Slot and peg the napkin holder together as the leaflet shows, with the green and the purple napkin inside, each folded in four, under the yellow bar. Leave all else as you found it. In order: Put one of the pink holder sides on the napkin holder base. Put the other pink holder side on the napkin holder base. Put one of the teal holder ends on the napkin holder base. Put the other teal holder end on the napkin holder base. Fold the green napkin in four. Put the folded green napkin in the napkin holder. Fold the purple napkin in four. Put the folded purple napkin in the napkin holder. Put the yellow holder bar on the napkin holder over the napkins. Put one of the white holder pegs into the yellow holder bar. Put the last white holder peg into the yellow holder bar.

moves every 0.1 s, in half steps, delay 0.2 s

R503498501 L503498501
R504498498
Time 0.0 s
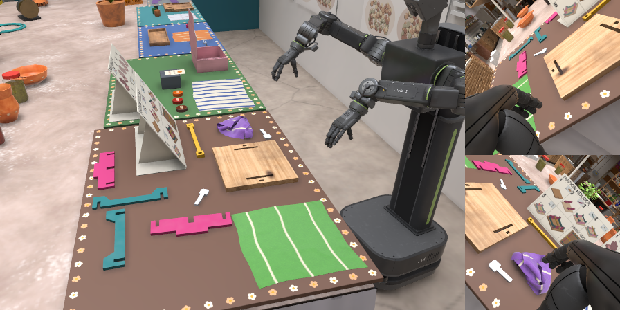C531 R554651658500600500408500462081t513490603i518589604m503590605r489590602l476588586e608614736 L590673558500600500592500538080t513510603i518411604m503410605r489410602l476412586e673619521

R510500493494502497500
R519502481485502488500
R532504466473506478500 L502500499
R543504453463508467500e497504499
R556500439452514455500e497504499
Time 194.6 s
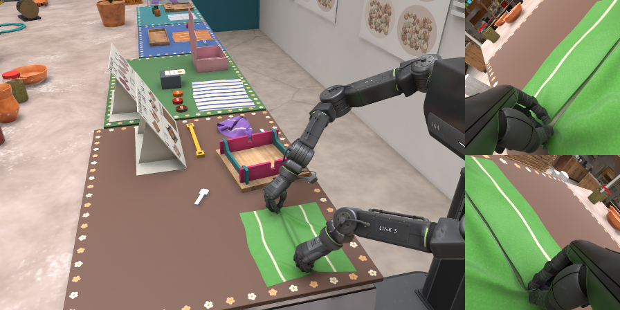C531 R531708505499600500413499450000t512529605i520538604m505540606r492534551l483533546e589645579 L547709444501600500600499500000t517459602i520447604m505463603r492466549l482466544e626640399

Rr500500498l500500498 Lr500499499
Rr500501498 Lt498485493
Rl500501499 Ll500499499
Rl500501499 Lr499499499
Rr499501499
Rl500501499
hold
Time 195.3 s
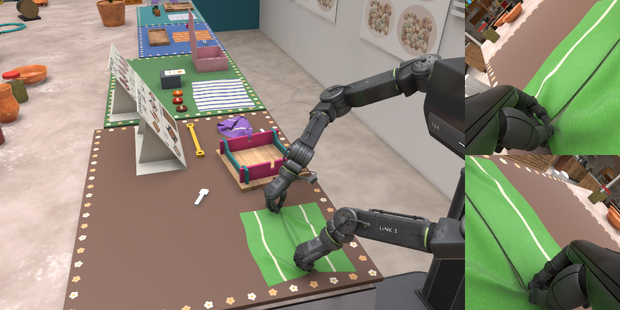C531 R531708505500600500413499450000t512529605i520538604m505540606r491535547l482535543e589645579 L547709444501600500600499500000t517458602i520446604m505467601r491464547l482465543e626640399

Rr500501499
R501498502 L501498502
R502482499502500499500 L498482505
R503464496 L498464510498502501500
R503448496 L500446509i499508498
R505448497 L503446505
R504464498 L504462503
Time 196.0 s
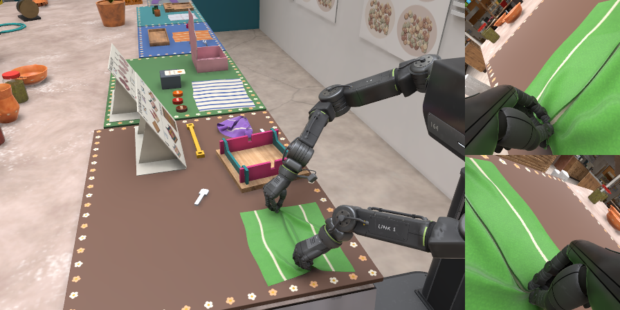C531 R530706505500600500413500451000t512530605i520538604m505539606r492536547l482535543e589644580 L546707445501600500600499499000t517457602i520446604m504467601r491464547l482465543e626639399

hold
Lm500502499
hold
Li499509498
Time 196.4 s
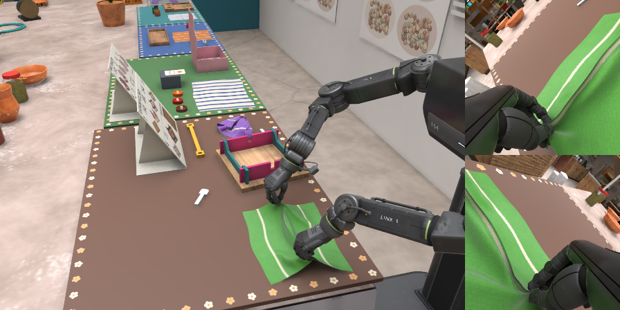C531 R531699505500600500413500450000t512530605i520538604m505539606r492536547l482535543e588642581 L546700446500600500600500499000t517457602i520446604m504467601r491464547l482465543e626636398

hold
hold
hold
hold
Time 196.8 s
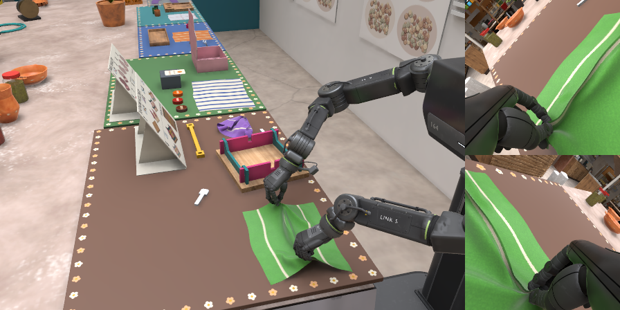C531 R531699505500600500413500450000t512530605i520538604m505539606r492536547l482535543e588642581 L546700445500600500600500499000t517456601i519445605m504468600r491464547l482465543e626636398

hold
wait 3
R500472500 L500470500
R495444498 L495442498
R475420495497502504500 L472420494501500506500
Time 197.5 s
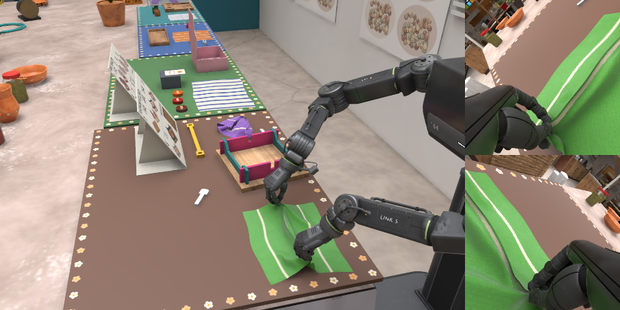C531 R531699504500600500413500450000t512530605i520538604m505539606r492536547l482535543e588642581 L546699445501600499600499499000t517456601i519445605m504469600r491464547l482465543e626636397

R452416489494502510500 L449416488501500511500e479462504
R429420485491502514500 L424420483501502515500e470464516
R417428483492502515500 L410428479500502518500e464472526
R409432482491502518500 L403432478499504521500e464476530
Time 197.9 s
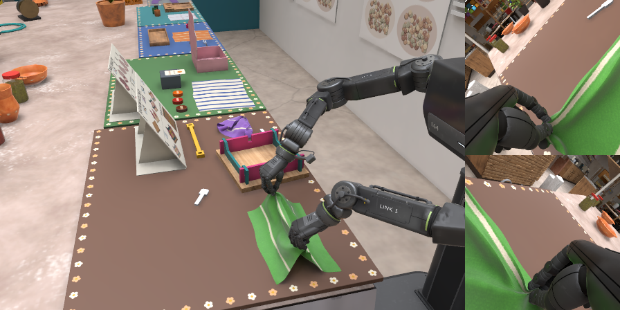C531 R525687503497600498413496451000t512530605i520538604m505539606r492536547l482535543e586638581 L540687444497600500600503499000t517456601i519445605m504469600r491464547l482465543e624632397

R411434481491504518500 L406436479499504521500
R428446483492504515500 L422446484500504518500
R454466490e485482467 L447466489
R500500500499502503500 L495500498499502503500
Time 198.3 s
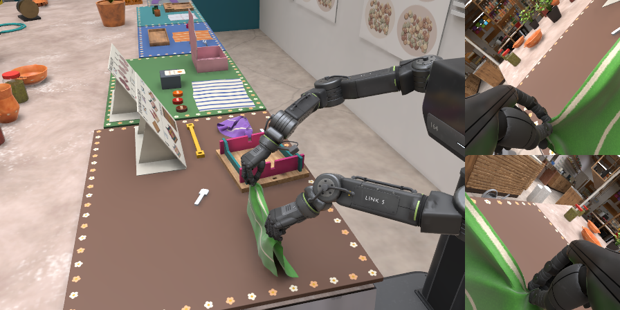C531 R509675500488599493413486453000t512530605i520538604m505539606r492536547l482535543e582634575 L523675441486599500599514496000t517456601i519445605m504469600r491464547l482465543e618626401

R541530510504502495500 L539530509499500494500
R569550516506502490500 L571550515498500488500
R579558518507500487500 L579558518500500487500
R579562518507500487500 L579562518499500485500
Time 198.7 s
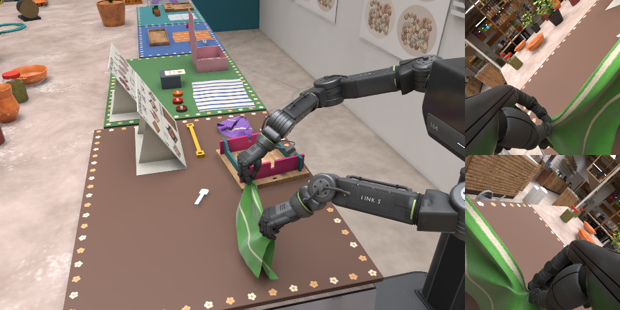C531 R511677500488599494412487454000t512530605i520538604m505539606r492536547l482535543e582633575 L524677441487599500599513495000t517456601i519445605m504469600r491464547l482465543e618627402

R577566518507500487500 L576564517500500487500e523522484
R576566517505500488500 L577566518500500487500e523518484
R576564517505500488500 L578564516500500487500e524522485
R578558516504500491500 L577560518501500488500e525526487
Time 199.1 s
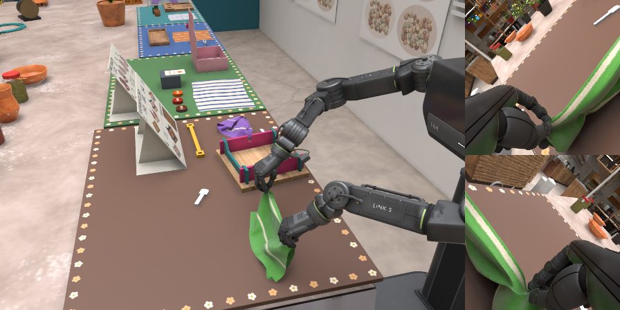C531 R523687503494600498411493454000t512530605i520538604m505539606r492536547l482535543e585637579 L536687444493600500600507495000t517456601i519445605m504469600r491464547l482465543e622630399

R576552517503500492500 L574552516500500491500
R574546516502500495500 L574546516
R569542516 L571542515
R569538516e522516525 L569538516
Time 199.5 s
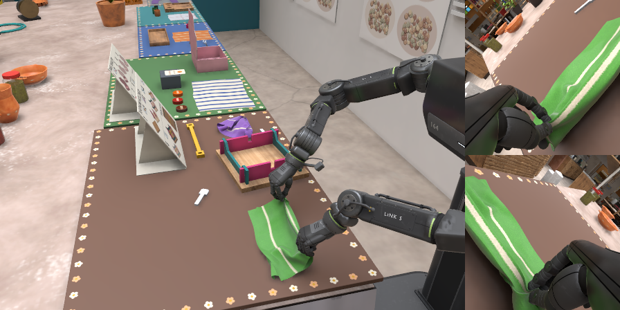C531 R536697506499600500411499454000t512530605i520538604m505539606r492536547l482535543e589642584 L549697446500600499600500496000t516455601i520445605m504469600r491464547l482465543e627634396

R568538514 L568536514
R564534514 L564534514
R556530512 L557530513
R538518507t503516494i498497499m499495496r500500501l500500501 L538520507t498497497i499506498m500495502r500500501l500500501
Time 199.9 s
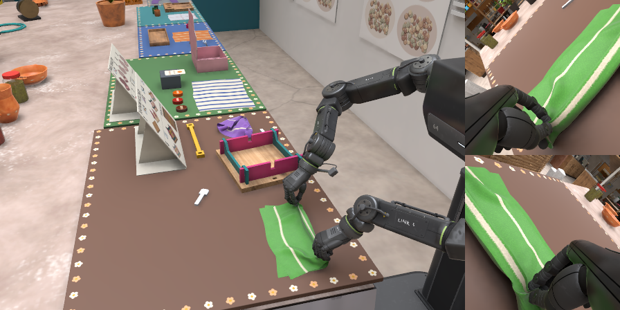C531 R549705509500600500411500454000t512530605i520538604m505539606r492536547l482535543e595646590 L562705449500600499600500496000t516455601i520445605m504469600r491464547l482465543e634640393

Rt501502498i500508501m500508499r500499503l501498505 Lt497512502i500501500m500484505r500501503l501502504
Rt501493500i500514501m500518500r500498507l500499505 Lt496522503i500498500m501476505r501502507l501503505
Rt501490500i501518501m500518500r500499505l501498506 L503500501t496524504i501497501m501476505r500501504l501502505
R503500501i500516500m500512500l500499503 Lt496521502m502481502r500500502
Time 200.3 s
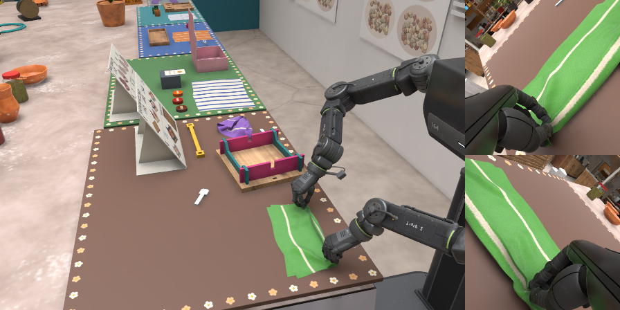C531 R554707510500600500411500454000t512531604i520541605m505543605r492535549l482534545e597647592 L567707450500600499600500496000t517459601i519446605m504462602r491465549l482466545e636642392

Ri500509499m500504500r500500502l500499502 Lt499508500m501493500r500500502l500500502
Rt500499500l500500501 Lt500501500m500499500
R501494502r500500502 L501494502l500500501
R500474500 L500474500m500502500r500500502l500500501e493480495
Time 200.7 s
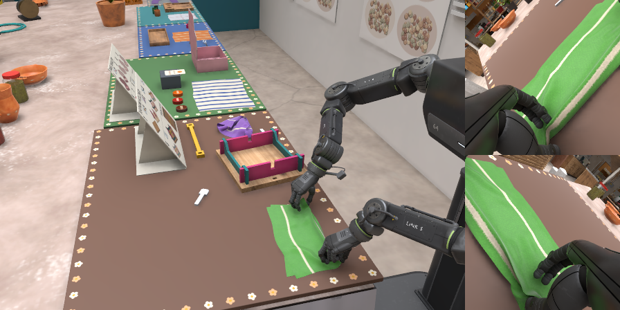C531 R554707510500600500411500454025t513521604i520558605m505558605r492534554l482532550e597647592 L567707450500600499600500496027t512481604i520443606m506440605r492466554l482467549e636642392

R500448500r500500501 L500448500t500499500m500501500r500500501
R503422501500496500500 L504422498500502500500
R503406505500492500500t500496500i500503500m500503500 L506406495501506502500t500502500i500497500m500497500
R506400515496484502500t500491500i500509500m500509500 L510400488502516504500t500508500i500491500m500492500
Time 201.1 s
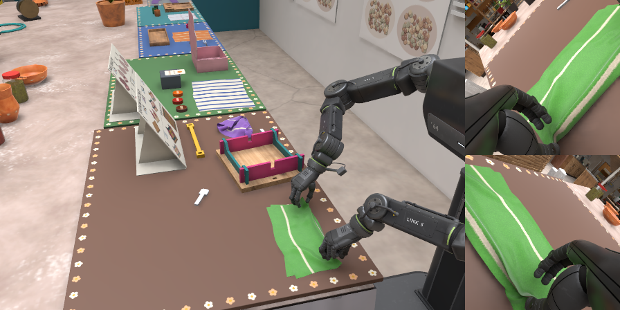C531 R553702510500600500411500454025t513521604i520558605m505558605r492534555l482533550e597646592 L567702450500600500600500495024t513480604i520443606m506442605r492466555l482467550e635639391

R506400524496474505500t500488500i500512500m500512500e505438545 L514400479503526505500t500512500i500487500m500488500
R505408531494466505500 L517408473504536507500
R505416536492460506500t500494500 L521416467505540509500
R506422537492458506500 L520422465505542509500
